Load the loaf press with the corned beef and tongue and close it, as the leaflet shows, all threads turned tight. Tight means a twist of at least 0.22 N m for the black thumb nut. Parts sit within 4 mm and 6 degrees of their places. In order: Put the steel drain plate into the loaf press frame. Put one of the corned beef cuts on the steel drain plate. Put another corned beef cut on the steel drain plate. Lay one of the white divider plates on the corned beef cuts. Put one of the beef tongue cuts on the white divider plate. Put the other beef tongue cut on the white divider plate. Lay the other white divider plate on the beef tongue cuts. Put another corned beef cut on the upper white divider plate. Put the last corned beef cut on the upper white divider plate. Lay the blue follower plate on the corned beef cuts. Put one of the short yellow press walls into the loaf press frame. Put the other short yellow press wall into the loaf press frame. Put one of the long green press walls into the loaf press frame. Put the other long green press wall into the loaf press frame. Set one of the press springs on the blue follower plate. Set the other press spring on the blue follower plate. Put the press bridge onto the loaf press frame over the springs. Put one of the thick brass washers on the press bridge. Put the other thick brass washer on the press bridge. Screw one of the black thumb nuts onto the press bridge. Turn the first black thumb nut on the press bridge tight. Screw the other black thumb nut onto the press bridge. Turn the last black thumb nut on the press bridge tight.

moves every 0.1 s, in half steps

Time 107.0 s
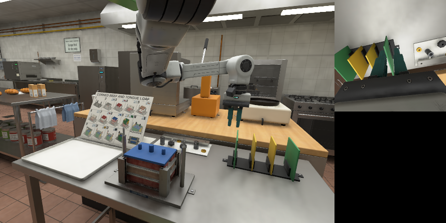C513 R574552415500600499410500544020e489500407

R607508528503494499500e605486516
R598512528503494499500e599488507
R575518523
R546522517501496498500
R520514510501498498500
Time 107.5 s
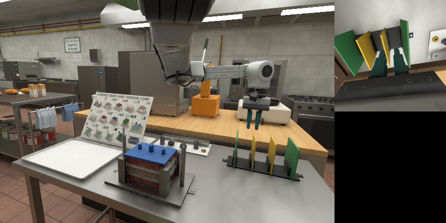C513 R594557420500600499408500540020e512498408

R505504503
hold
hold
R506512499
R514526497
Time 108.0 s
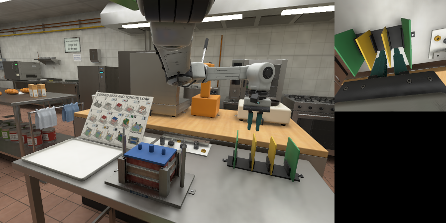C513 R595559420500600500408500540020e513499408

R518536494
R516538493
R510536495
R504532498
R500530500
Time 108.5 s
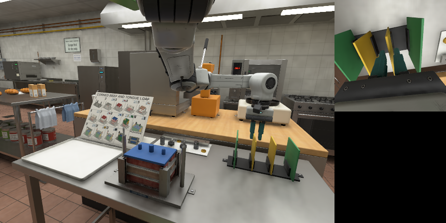C513 R598568419500600500408500540020e516504406

R498526499500500500480
R500514500
R500506500
hold
hold
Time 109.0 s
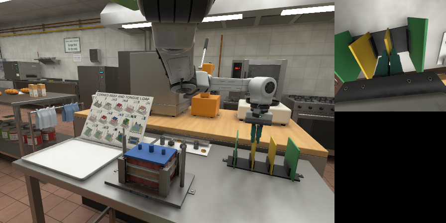C513 R598571419500600500408500540005e516506405

hold
hold
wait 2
R501478498e498484508
R501456498
R500438500
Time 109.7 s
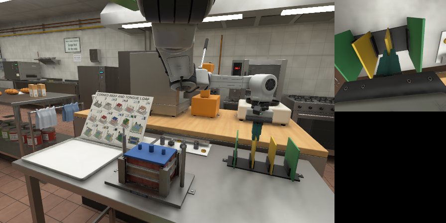C513 R598567419500600500408500540004e516503406

R498434499
R497428501
R492424498
R475416491e476460516
R453414488e455460517
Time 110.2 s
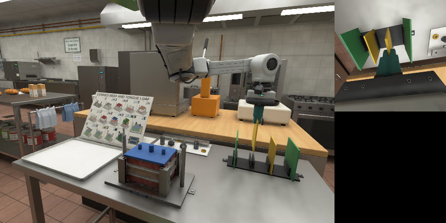C513 R595547418500600500408500540004e513495410

R428424487e436470512
R412442486e415468509
R399458489e401464505
R393470495e394474496
R390482500e393486486
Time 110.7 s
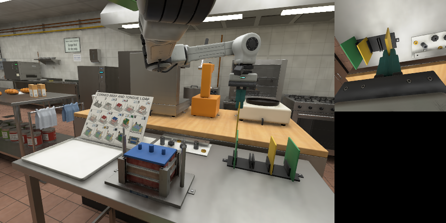C513 R572533416501600501408500540004e490486411

R388490502e390472480
R388494502e390472472
R389498497e394488463
R390502491e393502453
R390502484e400504445
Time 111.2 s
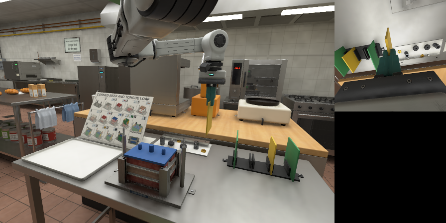C513 R543532415501600500408500540004e462483403

R394504470e402508438
R400506457e408508432
R410506440e413506428
R421508426
R436510414
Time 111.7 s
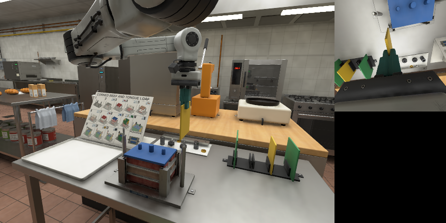C513 R518533402500600500408500540004e438485384

R447516406
R461526408
R473538418e469526443
R487542449e483522463
R495540481
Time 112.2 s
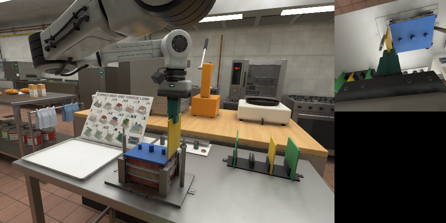C513 R508541381500600500408500540004e427491368

R501524498
hold
R500500500
hold
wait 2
R500502500
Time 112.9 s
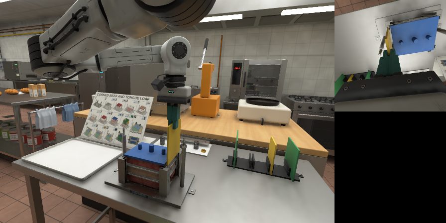C513 R508545381500600500408500540004e427493367

R500504500
R500508500
R500516500
R500532500
R500546500
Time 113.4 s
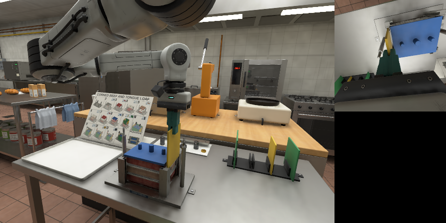C513 R508550381500600500408500540004e427495366

R500558500
R500564500
R500566500
R500562500
R500548500
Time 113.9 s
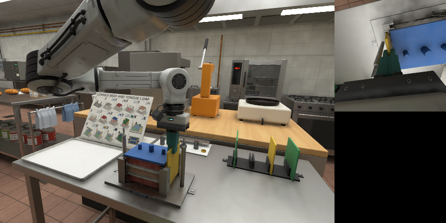C513 R508567381500600500408500540004e428503361

R500532500
R501514498
R501504498
hold
hold
R500500500500500500510
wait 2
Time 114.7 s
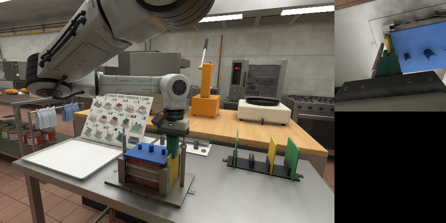C513 R508570381500600500408500540004e428505360

hold
hold
hold
R500486500
R500466500
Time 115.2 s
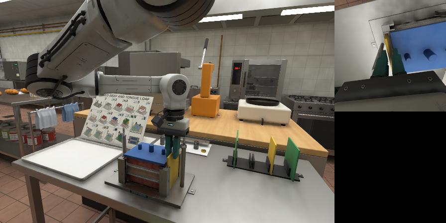C513 R508569381500600500408500540014e428505361

R500438500
R500410500
R514406504500500500506e508458545
R542420512e534468575
R572446523e565484601
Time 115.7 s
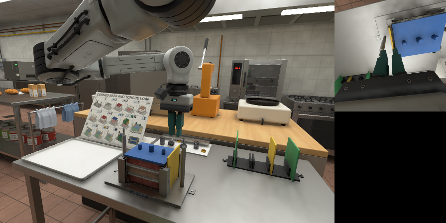C513 R512549382500600500408500540014e430497370

R594474530e588474617
R607492533e601476614
R610498535
R610502535
R610504535
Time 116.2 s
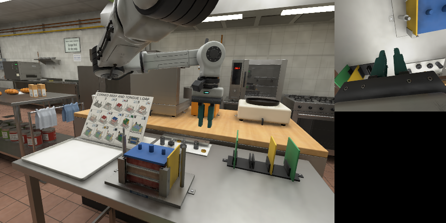C513 R539546391500600500408500540020e457494397

R608506534
R608506534e607500544
R608508534e606496537
R610508535e606494530
R608510534
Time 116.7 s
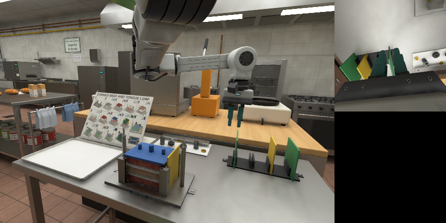C513 R568548400500600499408500540020e486494409

R607510536
R607512536
R607514536
R606518534e601492496
R601524534e600492491
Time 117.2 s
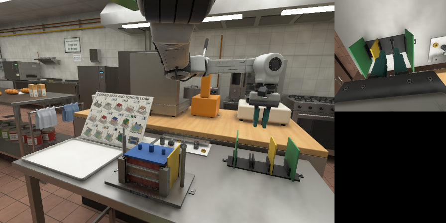C513 R597551409500600499408500540020e514493410

R585526529e585504484
R557528521e555516482
R529522511
R510512506
hold
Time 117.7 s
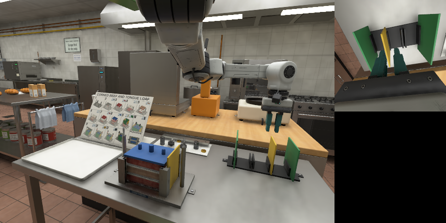C513 R610557413500600500408500540020e528495407

hold
hold
R506512499
R512526496
R518536494
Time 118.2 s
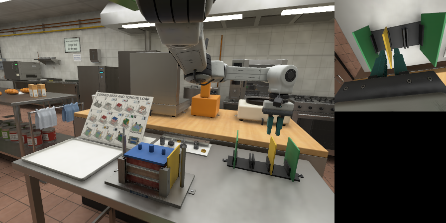C513 R612561413500600500408500540020e529496406

R518538494
R510536495
R502532497
R499528502
R500524500500500500480
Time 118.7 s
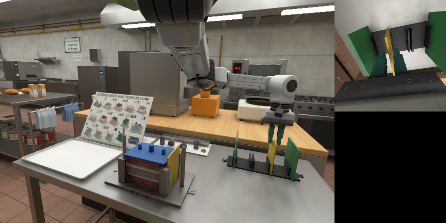C513 R614569412500600500408500540020e532501403

R500516500
R500506500
hold
hold
hold
hold
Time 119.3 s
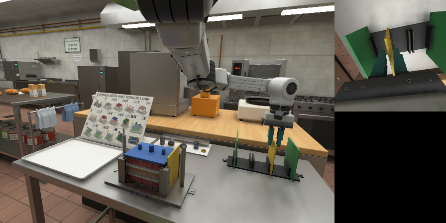C513 R614571412500600500408500540018e532502403

hold
hold
hold
R500478500
R500456500
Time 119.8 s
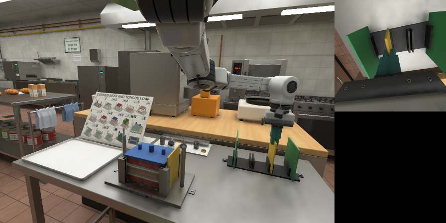C513 R614568412500600500408500540004e532502403

R500440500e496468514
R498436499e496466514
R496428500e493464515
R488424500e486464515
R464424497e464466520
